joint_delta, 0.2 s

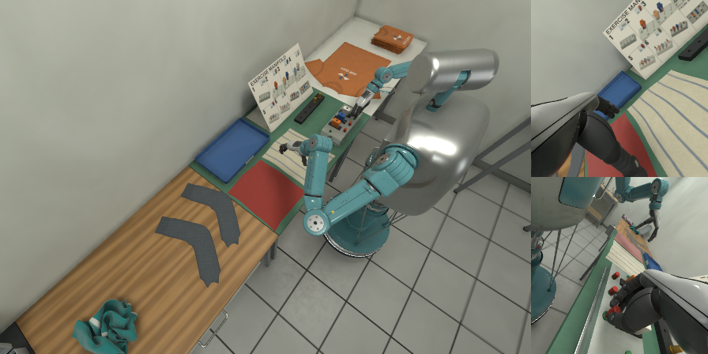R joints 29 79 -43 130 93 -45 -39, 339 -227 79, 3 8 -100, 26 96 8, 8, tips 15 35 124, 24 57 125, 7 58 125. L joints 35 55 -25 140 42 -96 52, 425 260 158, 0 0 -100, -100 0 0, 96, tips 15 12 123, 21 -106 124, 4 -106 125. Torso joints 286. Base. Camera 141 807 1064, 31 -37 -87, -78 -62 -1

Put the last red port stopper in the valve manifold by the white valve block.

R497499497497498501497492t501507498i499496499m499495498 L502499499500500499500500
